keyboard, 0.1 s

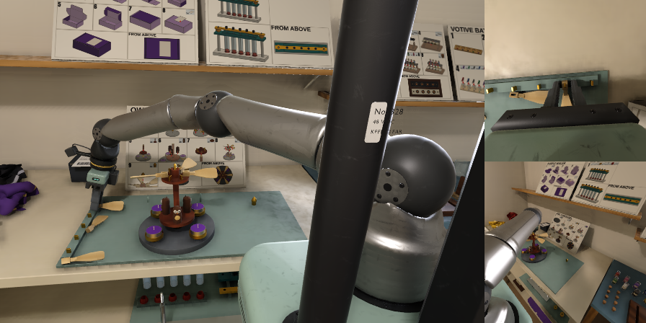R -413 462 795, -25 97 -4, -15 1 99, 23. Camera 1295, 1 36 93, 100 -4 0

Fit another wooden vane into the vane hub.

> x15
